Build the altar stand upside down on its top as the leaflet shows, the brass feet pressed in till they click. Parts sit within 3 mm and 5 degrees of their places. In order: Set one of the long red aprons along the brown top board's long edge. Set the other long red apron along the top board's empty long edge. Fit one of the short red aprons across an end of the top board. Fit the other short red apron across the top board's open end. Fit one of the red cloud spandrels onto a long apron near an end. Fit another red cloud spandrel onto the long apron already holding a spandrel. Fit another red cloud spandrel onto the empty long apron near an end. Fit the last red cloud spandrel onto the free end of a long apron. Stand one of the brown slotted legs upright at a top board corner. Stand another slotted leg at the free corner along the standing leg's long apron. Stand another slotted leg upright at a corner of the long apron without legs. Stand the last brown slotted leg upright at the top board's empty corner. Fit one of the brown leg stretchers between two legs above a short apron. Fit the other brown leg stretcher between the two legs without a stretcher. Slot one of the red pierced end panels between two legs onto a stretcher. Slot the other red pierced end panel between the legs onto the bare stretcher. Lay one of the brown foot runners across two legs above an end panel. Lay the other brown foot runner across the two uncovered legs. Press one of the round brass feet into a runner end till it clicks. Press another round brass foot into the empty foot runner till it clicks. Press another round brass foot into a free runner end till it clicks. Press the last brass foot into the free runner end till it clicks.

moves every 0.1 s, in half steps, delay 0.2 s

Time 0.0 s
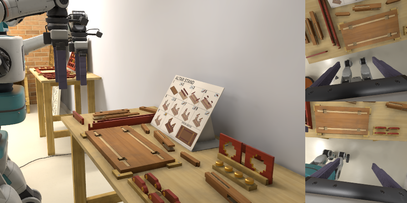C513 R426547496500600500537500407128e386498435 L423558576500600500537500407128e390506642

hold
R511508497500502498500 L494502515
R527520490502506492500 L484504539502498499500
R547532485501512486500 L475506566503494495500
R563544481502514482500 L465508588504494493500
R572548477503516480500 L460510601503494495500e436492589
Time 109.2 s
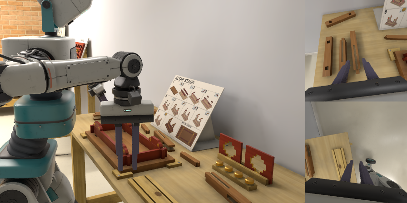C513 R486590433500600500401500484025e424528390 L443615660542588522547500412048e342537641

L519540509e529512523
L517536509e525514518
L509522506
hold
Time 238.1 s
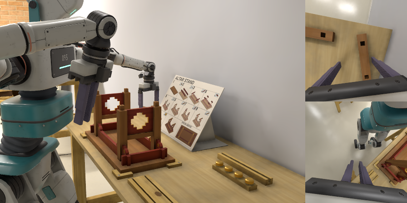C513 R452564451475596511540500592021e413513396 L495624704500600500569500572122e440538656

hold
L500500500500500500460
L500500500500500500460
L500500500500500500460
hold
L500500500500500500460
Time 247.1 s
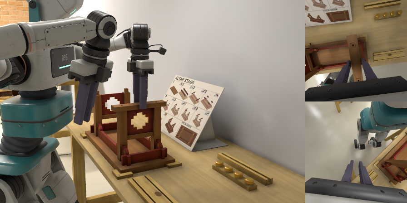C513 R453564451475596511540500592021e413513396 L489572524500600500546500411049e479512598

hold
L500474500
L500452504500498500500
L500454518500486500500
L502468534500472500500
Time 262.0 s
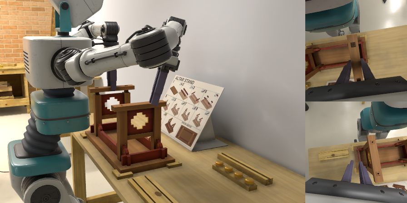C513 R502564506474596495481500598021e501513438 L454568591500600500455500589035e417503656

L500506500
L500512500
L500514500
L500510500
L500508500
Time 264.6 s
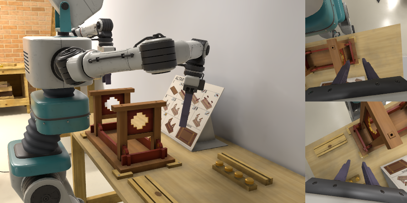C513 R533587508486599497519506598046e506518445 L443566615500600499460501592049e387514667

R592564505501532485500 L460536590502504501500
R589562506501532485500 L460538590502506501500
R572550504501526489500 L459540587502506501500
R553534503502518492500 L459542587502506501500
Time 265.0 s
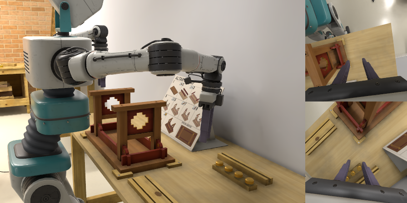C513 R553601509495600499543503590046e511522452 L434574635500600499463500593049e365524666

R530518502501510494500 L460546585502506501500
L464548581503506499500
L472544562
L481536540502502501500
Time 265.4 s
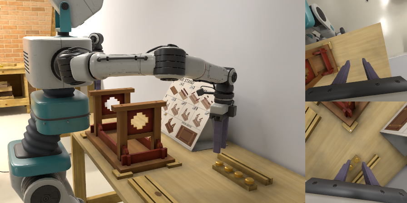C513 R563607509499600500553501585046e513524456 L425583654500600499468500595049e350530661

L492520519502502501500
L499506506
hold
hold
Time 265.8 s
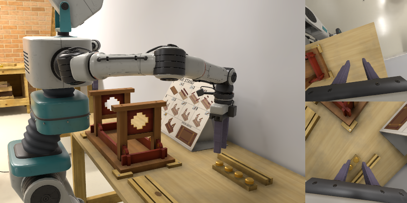C513 R563607509500600500553500585046e513524456 L421590661499600500470500595049e347531659

hold
hold
L503498499
hold
hold
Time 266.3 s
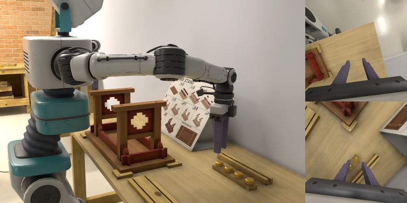C513 R563607509500600500553500585046e513524456 L421590661500600501470499595049e347531659

hold
R500514500
R500530500
R500542500
R500544500
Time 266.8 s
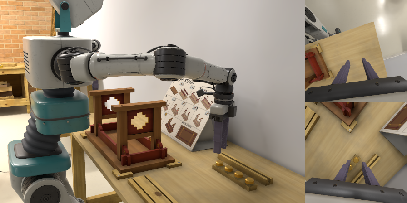C513 R563609509500600500553500585046e513525456 L422590661500600501470499595049e347531659

R500544500
R502540501
R500524500
hold
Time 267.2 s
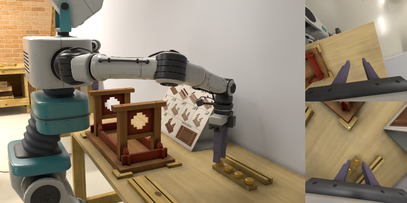C513 R563619509499600500553501585046e514529458 L422590661500600501470499595049e347531659

hold
R502500501501502498460
R502500501501502498460
R500500500500500500460
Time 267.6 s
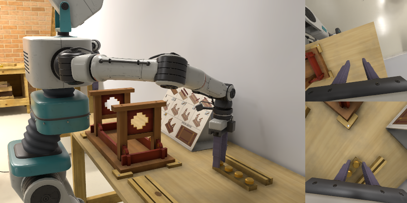C513 R563621509500600500554500584046e514530457 L422590661500600501470499595049e347531659

hold
R500500500500500500460
R500500500500500500473
hold
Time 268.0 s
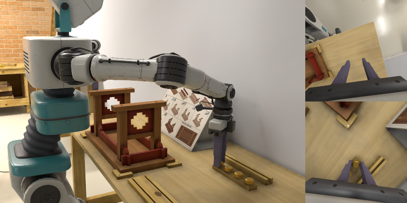C513 R563621509500600500554500584027e513530457 L422590661500600501470499595049e347531659

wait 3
R500476500
R496452503500498500500
R479436518500486500500
R458432537500474500500e496464495
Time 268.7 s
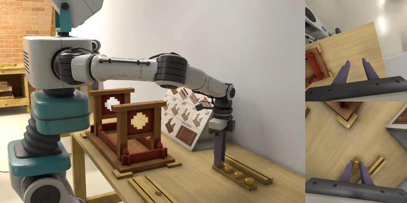C513 R563617509500600500554500584027e513528456 L422590661500600501470499595049e347531659

R445438548499468502500
R437446555499468502500
R433450560499468502500
R432452561499466502500
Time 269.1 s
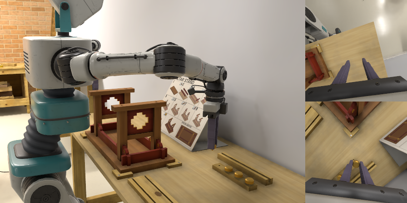C513 R553604518500600500536500593027e512521456 L422590661500600501470499595049e347531659

R432454561502466501500
R430458560502468501500
R432458561501468503500e506472537
R431458563499468502500
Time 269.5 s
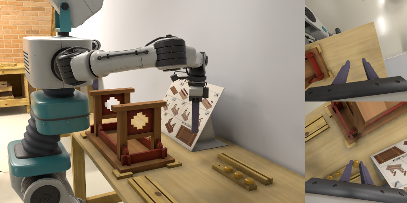C513 R538593531501600500511500599027e513516461 L422590661500600501470499595049e347531659

R429458562500468500500
R429460562500466500500
R429462562501466503500
R429462562501468503500
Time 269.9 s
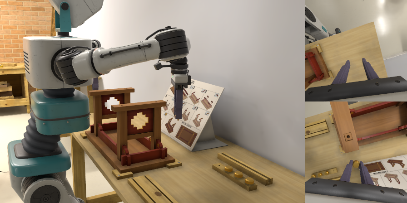C513 R522584545501600500486500599027e515510472 L422590661500600501470499595049e347531659

R431462563500468500500
R428462564500468500500
R428464564502466501500e489472569
R431466563502466501500
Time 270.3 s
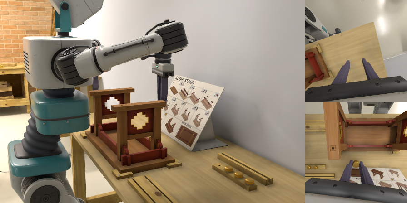C513 R507576559500600500462501592027e514505486 L422590661500600501470499595049e347531659

R428466564502468501500
R428466564500468500500
R428468564500468500500
R427470566502468501500
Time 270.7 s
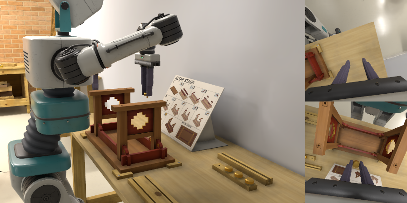C513 R491568573500600500439500580027e510500503 L422590661499600501470499595049e347531659

R427472566502466501500
R429476562502468501500
R442486551500474500500
R460498538502482501500
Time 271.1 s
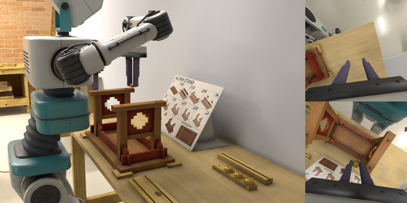C513 R474561587500600500421500561027e501498520 L422590661499600501470499595049e347531659

R481502519502490501500
hold
R500500500
hold
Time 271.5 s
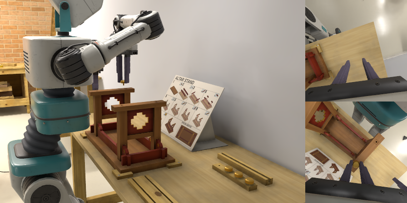C513 R467560594500600500414500552027e498498526 L422590661500600501470499595049e347531659

hold
R505506507
R511512517
R511514522
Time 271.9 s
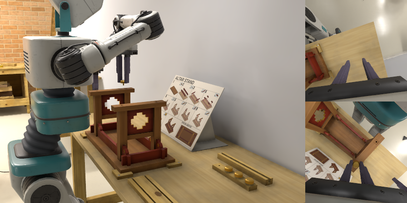C513 R467561595500600500414500552027e498498526 L422589661500600501470499595049e347531659

R512512520
R508510511
R501510503
R500506500
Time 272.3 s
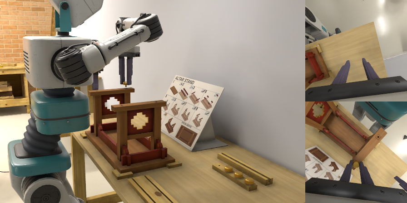C513 R470564599500600500415500552027e497500529 L422590661500600501470499595049e347531659

R500504500
R502502501
hold
R499500502
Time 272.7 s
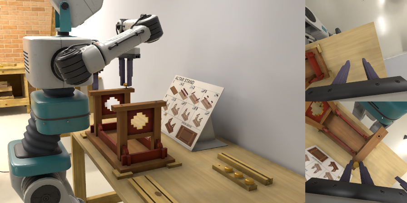C513 R470565599500600500415500552027e497501529 L422590661500600501470499595049e347531659

R497500501
R498500499
R499500497
hold
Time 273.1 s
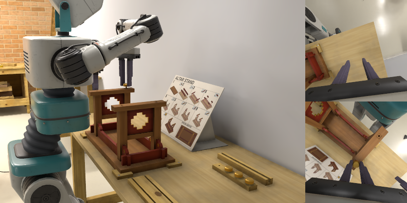C513 R470565599500600500414500552027e497501529 L422590661500600501470499595049e347531659

R501500498
R503502499
R502504501
R499506502
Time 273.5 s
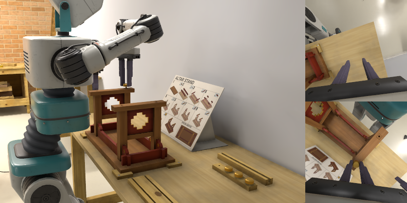C513 R470565598500600500414500552027e498501529 L422590661500600501470499595049e347531659

R499508502
hold
hold
hold
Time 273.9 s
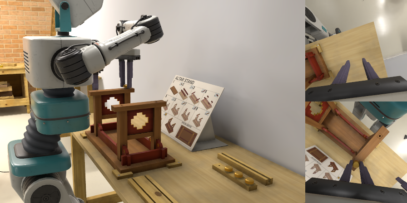C513 R470567599500600500415500552027e498502529 L422590661500600501470499595049e347531659

R500506500
R500512500
R500514500
R500518500
R500522500
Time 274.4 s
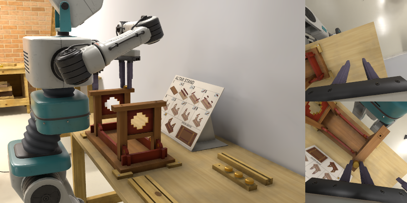C513 R470568599500600500414500552027e498502529 L422589661500600501470499595049e347531659

R500524500
hold
hold
R501516498
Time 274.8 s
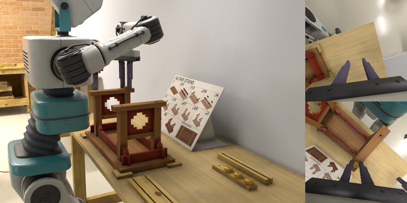C513 R470568599500600501415500552027e498502529 L421590661500600501470499595049e347531659

R501508498
R500502500
R498496499
R498494499
R498492499
R500492500
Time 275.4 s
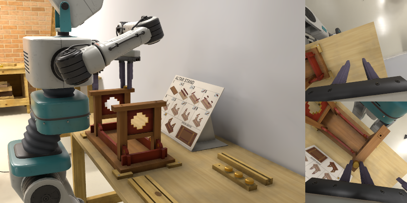C513 R470568599500600500414500552027e498502529 L422590661500600500470499595049e347531659

hold
hold
hold
R500502500
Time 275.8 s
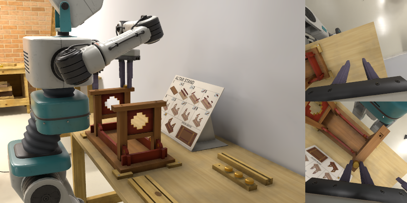C513 R470567599500600500414500552027e498502529 L422589661500600501470499595049e347531659

R500506500
R500506500
R498504499500500500514
hold
hold
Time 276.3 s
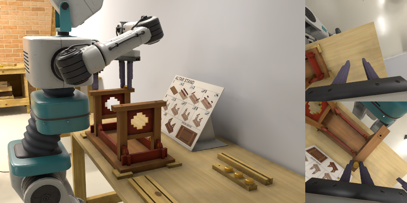C513 R470568599500600500415500552027e498502529 L422590661500600501470499595049e347531659

hold
hold
hold
hold
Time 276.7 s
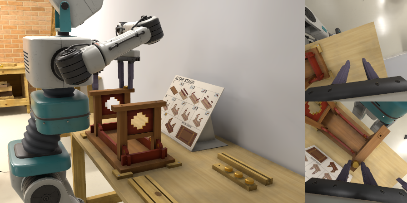C513 R470568599500600500414500552041e498502529 L422590661500600501470499595049e347531659

hold
R505476496500502500500
R514452487500506500500
R537458463500518500500
R562480438500528500500
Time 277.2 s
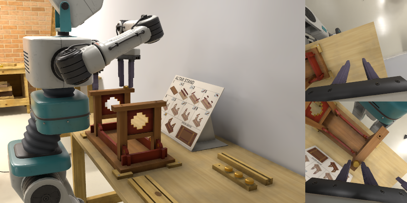C513 R471563597500600500416500554041e498500527 L422590661500600500470499595049e347531659

R576500424500532500500
R578510421500532500505
R575516422497532501500e533504411
R574518424497532501500
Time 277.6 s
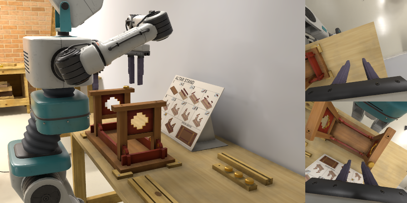C513 R486561582500600501430499572041e507499509 L422590661500600500470499595049e347531659

R574520424498532499500
R574522424498532499500
R574524424500532500500
R576526424500532500500
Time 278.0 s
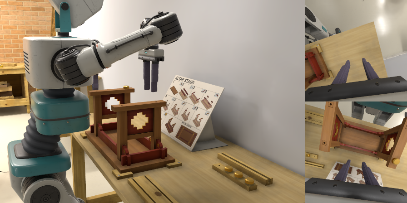C513 R503566565500600501450499587046e512502490 L422589661500600500470499595049e347531659

R573528425497532501500
R573530425497532501500
R573530425498534499500e496518435
R573530425499534497500e492516437
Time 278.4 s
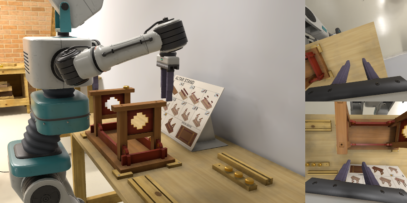C513 R519572548499600501473499596046e514507473 L422590661500600500470500595049e347531659

R573532425499532497500e491520443
R573534425498532499500e491526448
R574536428500532500500e491522457
R572538427500532500500
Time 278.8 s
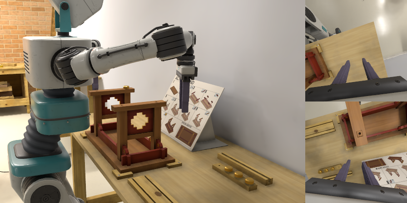C513 R535579532500600500498500600046e512512460 L422590661500600500470499595049e347531659

R572538427498532499500
R569542428498532499500
R568546430499532497500
R567550431501532498500
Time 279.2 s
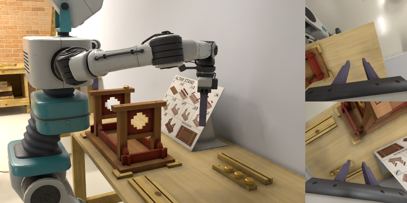C513 R551588515499600500523500597046e510517453 L422590661500600500470499595049e347531659

R566558435500532500500
R557564442498532499500
R541558461499526497500
R523546478499518497500
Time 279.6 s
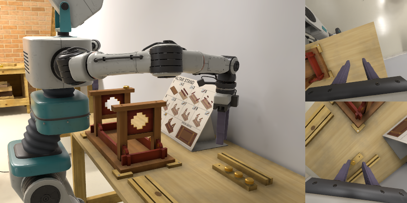C513 R565601501499600500546500589046e510523451 L422590661500600501470499595049e347531659

R509526491
R503510499
hold
R500500500500500500500
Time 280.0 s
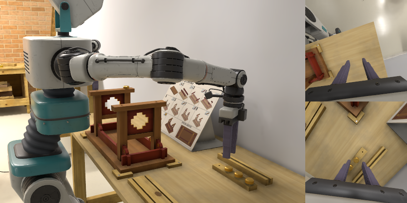C513 R568607498500600500553500585046e511526452 L422590661500600501470499595049e347531659

hold
R500502500
R499514502
R502528501
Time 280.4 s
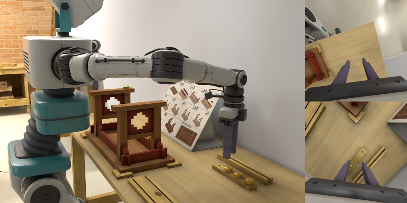C513 R568608498500600500553500585046e511526452 L422590661500600501470499595049e347531659

R503538499500502500500
R500542500e502510505
R500544500e502510505
R500538500e503512506
